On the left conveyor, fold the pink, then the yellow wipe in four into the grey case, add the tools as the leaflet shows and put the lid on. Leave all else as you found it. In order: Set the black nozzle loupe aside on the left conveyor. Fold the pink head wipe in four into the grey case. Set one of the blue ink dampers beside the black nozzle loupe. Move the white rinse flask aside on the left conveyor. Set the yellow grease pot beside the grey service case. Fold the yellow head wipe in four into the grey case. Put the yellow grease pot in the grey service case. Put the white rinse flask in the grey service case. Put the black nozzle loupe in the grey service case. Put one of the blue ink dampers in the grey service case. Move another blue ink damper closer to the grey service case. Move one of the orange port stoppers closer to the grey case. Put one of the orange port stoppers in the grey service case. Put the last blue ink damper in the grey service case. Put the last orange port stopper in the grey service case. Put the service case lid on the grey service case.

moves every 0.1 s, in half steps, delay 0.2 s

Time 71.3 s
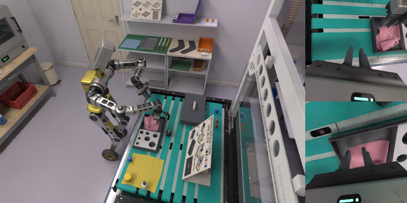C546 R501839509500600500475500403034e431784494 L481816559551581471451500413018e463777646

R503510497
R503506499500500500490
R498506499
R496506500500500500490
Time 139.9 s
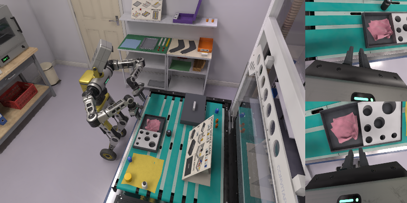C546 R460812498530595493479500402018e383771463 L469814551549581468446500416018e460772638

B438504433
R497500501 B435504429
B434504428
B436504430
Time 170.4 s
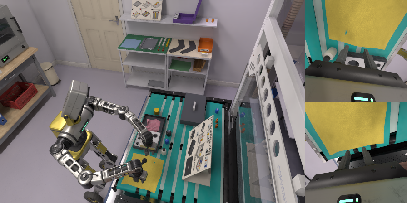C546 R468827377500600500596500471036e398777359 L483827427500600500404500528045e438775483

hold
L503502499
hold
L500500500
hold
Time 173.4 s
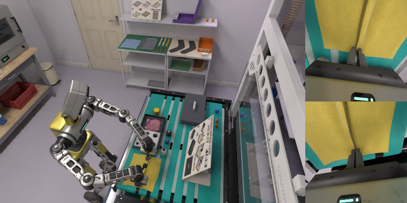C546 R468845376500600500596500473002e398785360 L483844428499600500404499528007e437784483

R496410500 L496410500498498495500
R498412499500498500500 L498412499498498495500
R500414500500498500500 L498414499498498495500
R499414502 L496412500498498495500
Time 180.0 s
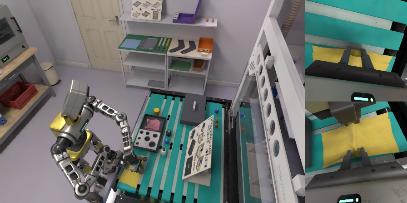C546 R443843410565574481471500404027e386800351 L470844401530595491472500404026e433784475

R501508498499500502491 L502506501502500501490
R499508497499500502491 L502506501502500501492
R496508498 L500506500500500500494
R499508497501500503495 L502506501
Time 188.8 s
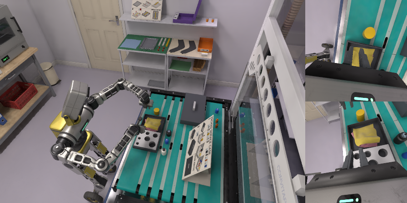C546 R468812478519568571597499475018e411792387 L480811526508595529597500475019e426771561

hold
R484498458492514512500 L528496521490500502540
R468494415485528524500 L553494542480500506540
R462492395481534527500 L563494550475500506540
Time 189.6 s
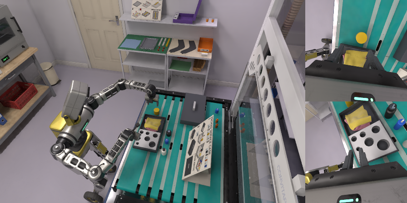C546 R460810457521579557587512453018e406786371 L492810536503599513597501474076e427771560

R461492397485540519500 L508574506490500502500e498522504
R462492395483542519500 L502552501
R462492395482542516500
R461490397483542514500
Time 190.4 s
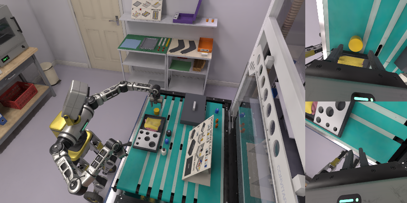C546 R444806413524594523540512409018e387776348 L498825541500600500597500474076e429776559

R461490397483544503500
R461488397485542500500
R462490404487538499500
R477492439491524500500
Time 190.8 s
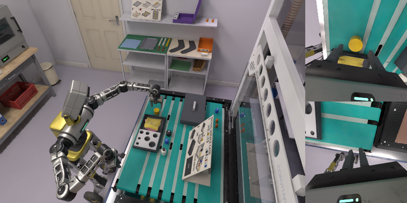C546 R436804390525597504508502400018e374773340 L498825541500600500597500474076e429776559

R492498479
hold
hold
L501528498
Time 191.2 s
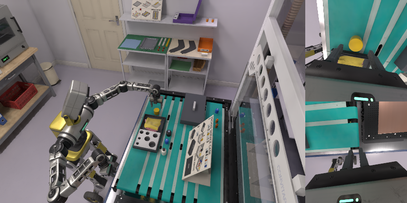C546 R431802377525597493490495401018e366773336 L498825541500600500597500474076e429776559

L501554498
L500562500
L500548500
L500530500
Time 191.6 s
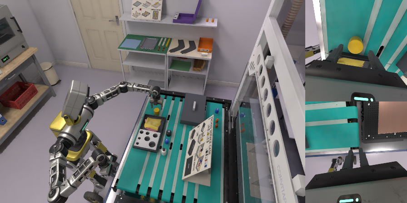C546 R431802377525597493490495401018e366773336 L498831541500600500597500474076e429778559

L500516500500500500471
L500508500
L500504500
hold
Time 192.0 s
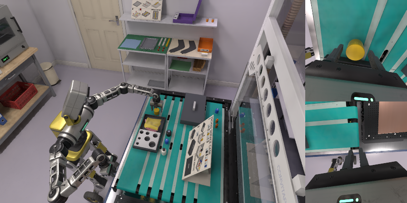C546 R431802377524597493490495401018e366773336 L498838541500600500597500474072e429781559

hold
L500502500500500500495
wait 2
L500456496
L498416484
L494420449
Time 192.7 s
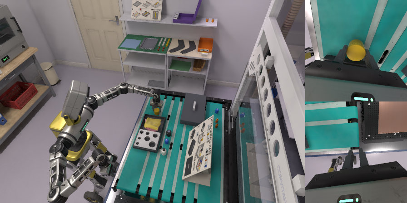C546 R431802377525597493490495401018e366773336 L498838541499600500597501474051e429781559

L490454414
L489480394
L489494389500500500500
L487500389
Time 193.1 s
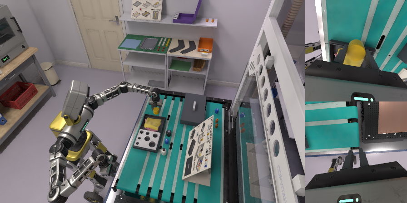C546 R431802377524597493490495401018e366773336 L497824528500600500597500474051e430776556

L487500389
L487500389e527492446
L487500389
L489498389
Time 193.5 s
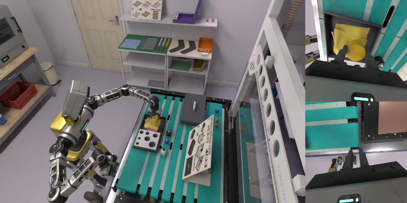C546 R431802377524597493490495401018e366773336 L494824504500600500597500474051e436776547

L489498389
L487500389
L486500390
L487500393
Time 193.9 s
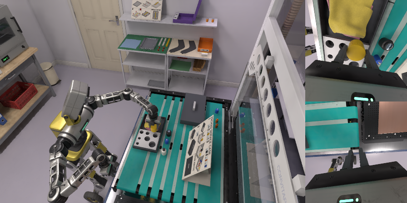C546 R431802377524597493490495401018e366773336 L492824480500600500597501474051e441775533

L488504400
L492518422
L495530447
L498522475
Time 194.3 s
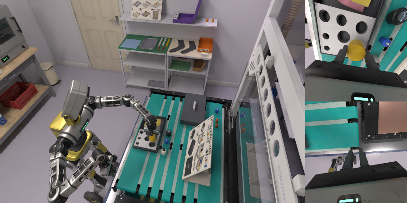C546 R431802377524597493490495401018e366773336 L489824457500600500597501474051e444775515

hold
hold
hold
L500500500
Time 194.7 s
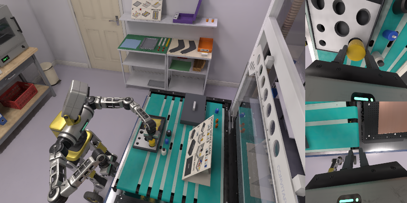C546 R431802377525597493490495401018e366773336 L489828453500600500597500474051e444777509

L500508500
L500522500
L500532500
L500534500
L502532501
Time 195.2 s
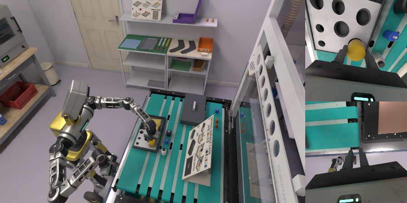C546 R431802377525597493490495401018e366773336 L489830453500600500597500474051e444778509

L502520501
L502510501498500499514
L502504501500500500511
L503504499
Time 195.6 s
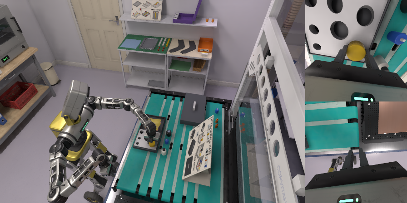C546 R431802377525597493490495401018e366773336 L489836453499600500597501474051e444781509

hold
hold
hold
hold
L501462498498502499500
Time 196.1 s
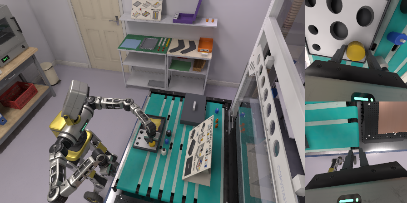C546 R431802377525597493490495401018e366773336 L489836453500600500597500474062e444781509

L501424498499506497500
L503424497500522491500
L506452496501538483500
L514468493503546479500
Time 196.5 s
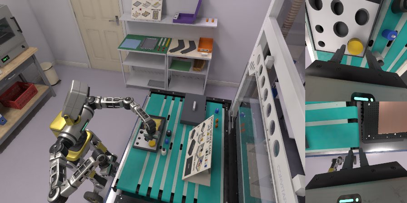C546 R431802377524597493490495401018e366773336 L489826453502600500596498470062e444777510

L520474489503546479500
L525480483505546480500
L529486480507546479500
L531492479510546478500
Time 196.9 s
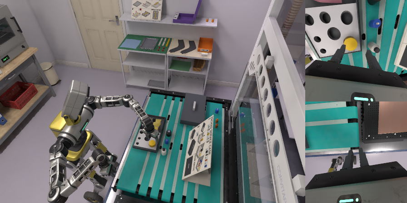C546 R431802377525597493490495401018e366773336 L492820451516599499579486441062e444772512

L531498479511544476500
L530500476511544476500
L530502478513544477500
L531502479516542479500
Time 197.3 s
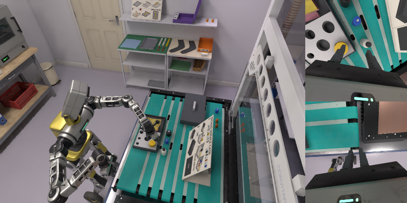C546 R431802377525597493490495401018e366773336 L499818446532595498552480417062e444771509

L531502479517542477500
L530500476520542476500
L531500479520540476500
L533500475521538479500
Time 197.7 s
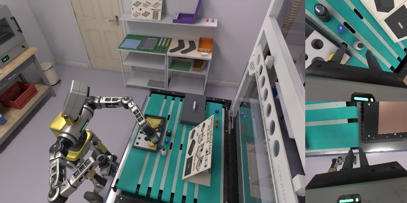C546 R431802377525597493490495401018e366773336 L506819442546589496520486403062e443771506

L532502477520534480500
L521500483512520488500
hold
L500500500501502498500
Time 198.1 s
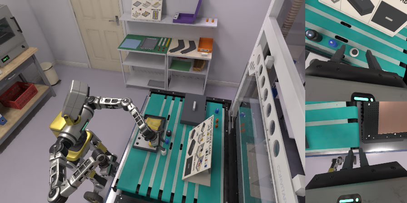C546 R431802377524597493490495401018e366773336 L513819437558581495492500400062e443772501

hold
hold
L500540500
L500578500
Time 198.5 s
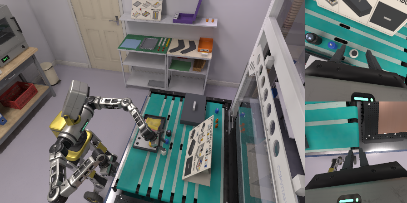C546 R431802377525597493490495401018e366773336 L513819437559581495490501400062e443772501

L500586500
L500566500
L498542499
L499520502500500500471
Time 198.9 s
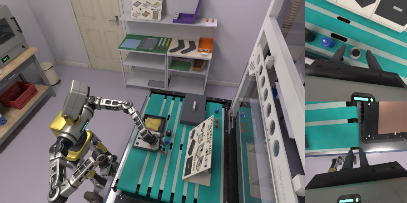C546 R431802377524597493490495401018e366773336 L513833437559581495491501400062e443778500

L500506500
L500504500
hold
hold
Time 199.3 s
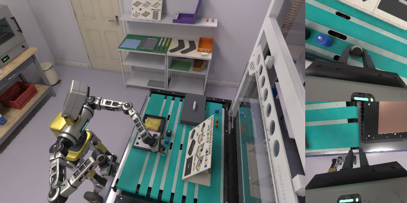C546 R431802377525597493490495401018e366773336 L513837437559581495491501400037e443781500

L499502502499500502496
hold
hold
L500460500
L498418504
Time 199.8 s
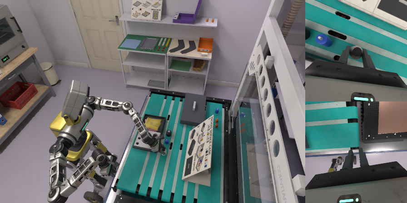C546 R431802377525597493490495401018e366773336 L513837437559581494491500400037e443781500

L490398513
L476414529e501442547
L461446553e501454575
L447476573e499478598
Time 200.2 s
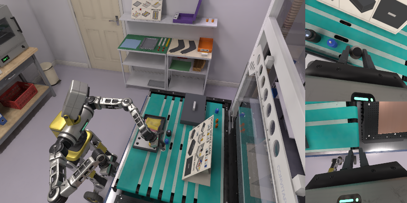C546 R431802377525597493490495401018e366773336 L511821439558581495491500400037e443774503

L440496583e493490607
L440500585e487488597
L438502584
L439502582500498500500
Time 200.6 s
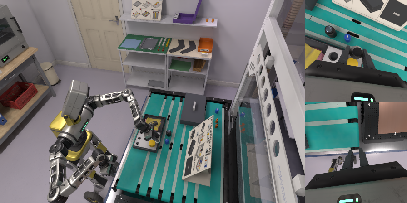C546 R431802377525597493490495401018e366773336 L500816454559581494490500400037e443767522

L444516576
L451530565
L468546541
L487552518
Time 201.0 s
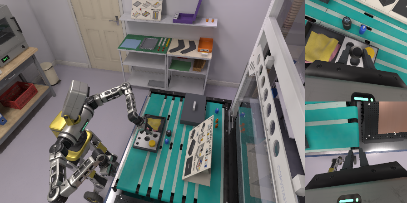C546 R431802377525597493490495401018e366773336 L487818470559581495491500400037e438767541

L497536503
hold
L500500500
hold
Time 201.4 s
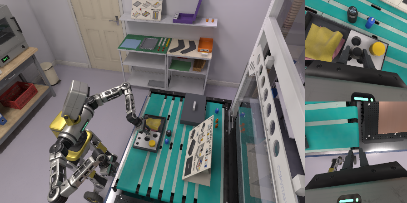C546 R431802377524597493490495401018e366773336 L484826474559581495491500400037e436771547

L504500500
L523500497
L544500496
L548500495
L541500497e506498487
